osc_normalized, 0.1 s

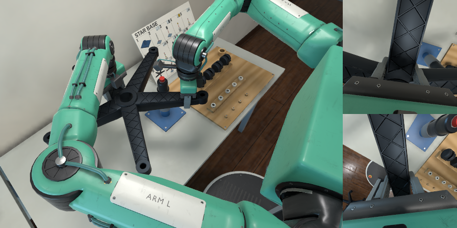R 451 -54 284, 0 1 -100, 52 -85 0, 43. L 686 50 272, 0 0 -100, -8 -100 0, 55. Base. Camera 243 350 843, 32 -47 -82, -85 -52 -3

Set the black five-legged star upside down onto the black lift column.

[-0.025, -0.106, 0.045, -0.003, 0.002, -0.020, 0.41, -0.017, -0.125, 0.043, -0.002, 0.002, -0.020, 0.19, 0.000, 0.000, 0.000]
